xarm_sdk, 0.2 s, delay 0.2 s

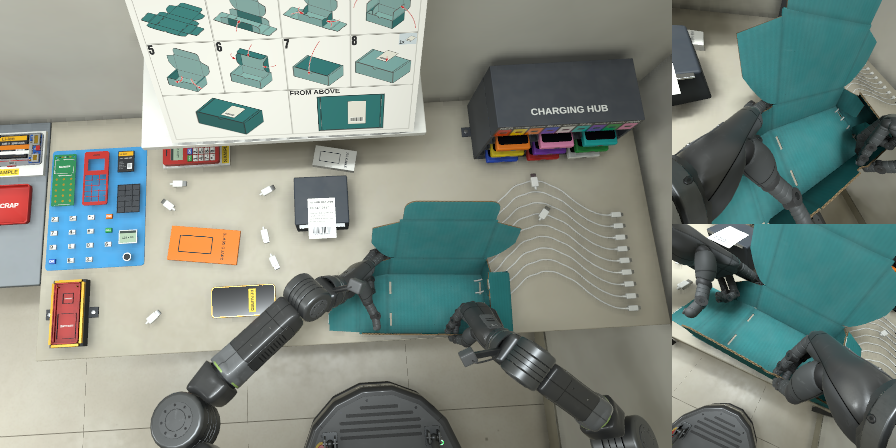R 424 -123 873, -20 33 -92, 98 3 -20, 0, tips 16 32 124, 23 44 123, 5 45 122, -10 43 56, -22 42 51. L 509 7 868, -44 -66 -61, -90 28 34, 96, tips 15 37 106, 21 -130 107, 4 -131 108, -9 -30 84, -18 -31 90. Base. Camera 421 124 1984, 22 -1 -98, -6 -100 0
right.set_servo_cartesian([423.5, -122.9, 873.3, -168.0, -19.1, 87.8])
right.set_gripper_position(0)
right.move_thumb(16.1, 32.1, 123.5)
right.move_index(22.6, 44.3, 123.5)
right.move_middle(5.3, 44.5, 122.5)
right.move_ring(-10.0, 43.0, 55.5)
right.move_little(-22.0, 42.0, 50.8)
left.set_servo_cartesian([508.6, 6.8, 868.2, 150.7, -45.6, -85.4])
left.set_gripper_position(850)
left.move_thumb(15.4, 36.8, 105.7)
left.move_index(20.8, -130.0, 106.9)
left.move_middle(3.7, -130.7, 108.1)
left.move_ring(-8.7, -30.0, 83.7)
left.move_little(-18.2, -30.9, 90.2)
base.move(0.0, 0.0, 0.0)

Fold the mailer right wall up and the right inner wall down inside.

right.set_servo_cartesian([422.5, -122.9, 871.3, -167.8, -19.1, 87.8])
right.move_thumb(17.7, 61.2, 111.5)
right.move_index(17.5, 30.5, 115.7)
right.move_middle(5.3, 36.9, 118.2)
right.move_ring(-10.1, 43.3, 55.3)
right.move_little(-21.4, 41.5, 51.1)
left.set_servo_cartesian([494.1, -13.1, 874.1, 152.3, -46.3, -74.5])
left.move_index(21.4, -129.6, 107.3)
left.move_middle(3.6, -130.7, 108.0)
left.move_ring(-8.8, -29.1, 74.0)
left.move_little(-16.2, -29.6, 84.6)
